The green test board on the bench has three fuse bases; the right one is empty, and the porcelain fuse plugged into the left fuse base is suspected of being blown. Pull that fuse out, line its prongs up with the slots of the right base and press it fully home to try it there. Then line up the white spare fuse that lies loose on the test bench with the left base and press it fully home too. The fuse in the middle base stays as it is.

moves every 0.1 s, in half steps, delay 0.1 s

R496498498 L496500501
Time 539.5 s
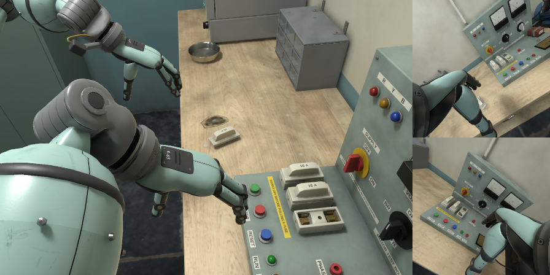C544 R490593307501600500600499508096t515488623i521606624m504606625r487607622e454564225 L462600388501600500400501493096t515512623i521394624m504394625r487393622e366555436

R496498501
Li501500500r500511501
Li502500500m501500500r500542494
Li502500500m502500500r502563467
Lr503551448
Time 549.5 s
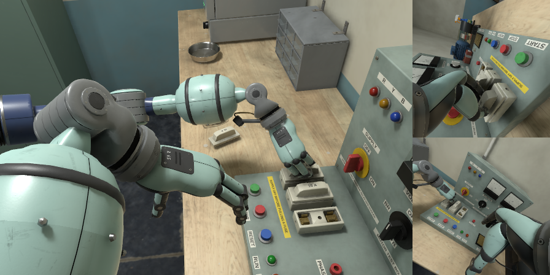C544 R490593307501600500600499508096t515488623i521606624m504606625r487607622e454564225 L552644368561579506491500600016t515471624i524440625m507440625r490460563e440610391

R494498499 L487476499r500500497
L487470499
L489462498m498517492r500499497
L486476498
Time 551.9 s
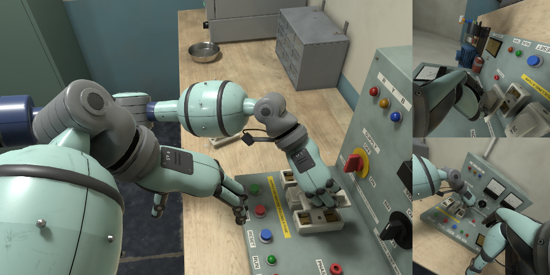C544 R490593307501600500600499508096t515488623i521606624m504606625r487607622e454565225 L555632337562578506491499600017t515472624i524440626m507440625r490457556e446605379

L491526501
L488516501
hold
hold
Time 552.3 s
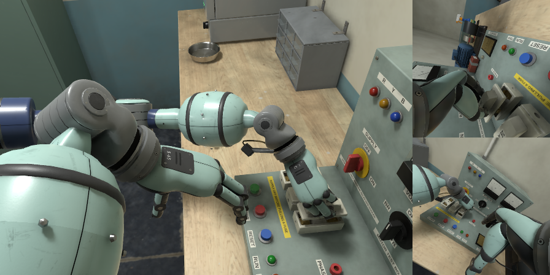C544 R490593307501600500600499508096t515488623i521606624m504606625r487607622e454565225 L555639337562579506491500600017t515472624i524440626m507440625r490457556e445609379

L491494501
hold
hold
L490496500498500501500
L489498498497500502500
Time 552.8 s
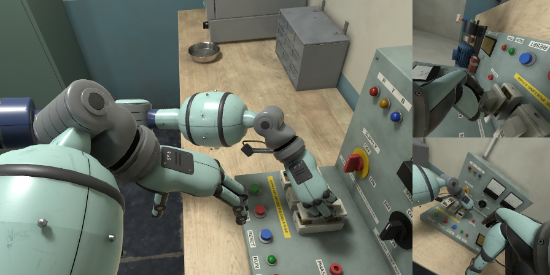C544 R490593307501600500600499508096t515488623i521606624m504606625r487607622e454565225 L555639337562579506491500600017t515472624i524440626m507440625r490457556e445608379

L489502498497498502500
L490506500
L491506501500500500500
L491506501
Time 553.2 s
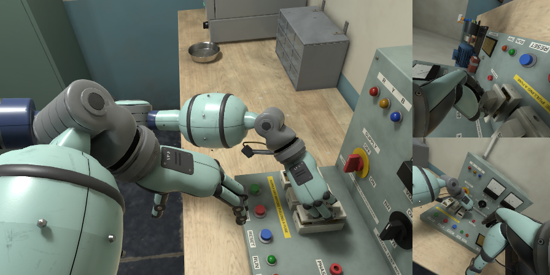C544 R490593307501600500600499508096t515488623i521606624m504606625r487607622e454565225 L555641337560580505490501600017t515472624i524440626m507440625r490457556e445609378

L488506501
L487506499
L488506501
L488506501
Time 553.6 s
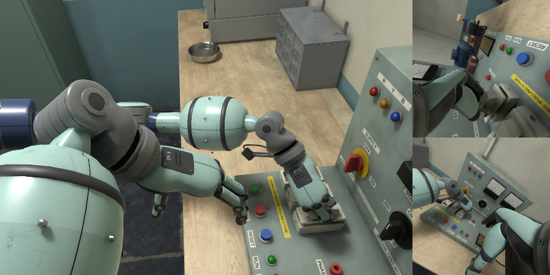C544 R490593307501600500600499508096t515488623i521606624m504606625r487607622e454565225 L555643337560580505491501600017t515472624i524440626m507440625r490457556e445610377

L490506500
L490506500
L488512501
L490516502
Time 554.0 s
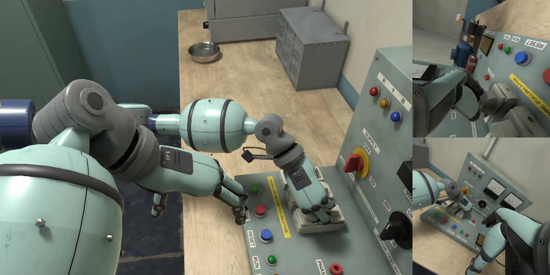C544 R490593307501600500600499508096t515488623i521606624m504606625r487607622e454565225 L555644337561579504491501600017t514472624i523440625m507440625r490457556e445611377

L491518501
L491522501t504486497i499506498
L490526502
L491528504
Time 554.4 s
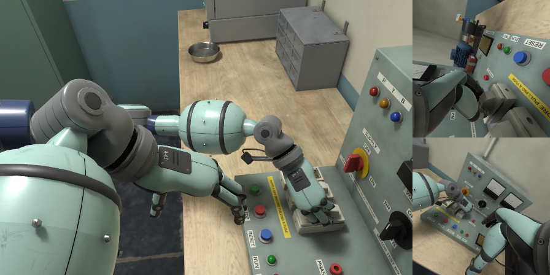C544 R490592307501600500600499508096t515488623i521606624m504606625r487607622e454565225 L555645337561579504491502600017t513473624i523441625m507440625r490457556e445611377

L491532504
L491536504t503484496m499505498
L492540506
R504502499 L494500502501500502500
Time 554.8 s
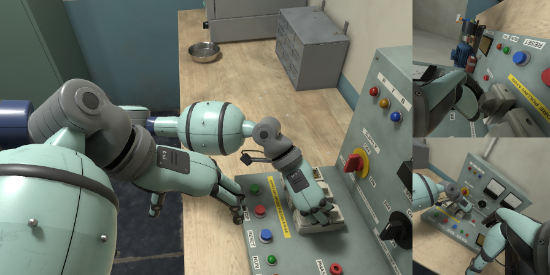C544 R489592307501600500600499508096t515488623i521606624m504606625r487607622e454565225 L555646336562578504491503600017t513474625i522442624m506442624r490457556e445612377

hold
L494502502
hold
hold
